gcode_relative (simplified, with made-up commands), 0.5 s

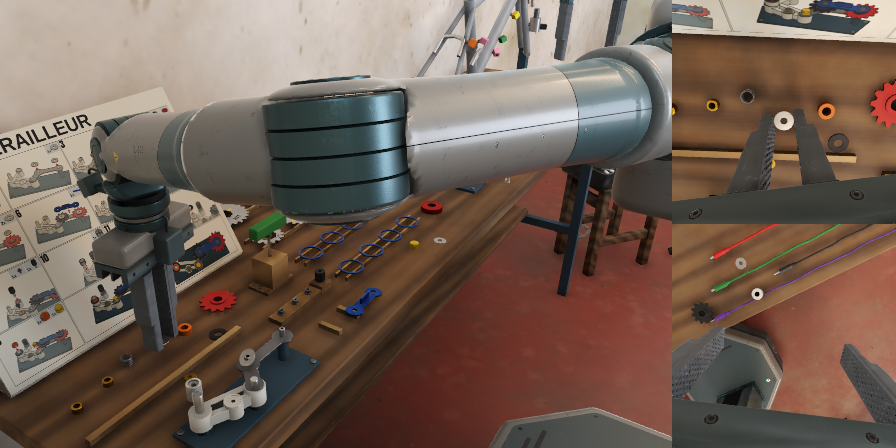R 327 -500 1009, 0 0 -100, -56 -83 0, 128. L 557 570 811, 0 0 -100, 18 -98 0, 21. Base. Camera -7 1002 1323, 49 -74 -46, -83 -55 0

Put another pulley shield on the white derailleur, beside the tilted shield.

T2 G91 G1 X-69.3 Y-35.9 Z41.4 A0.1 B-0.1 C-5.3 S21.1
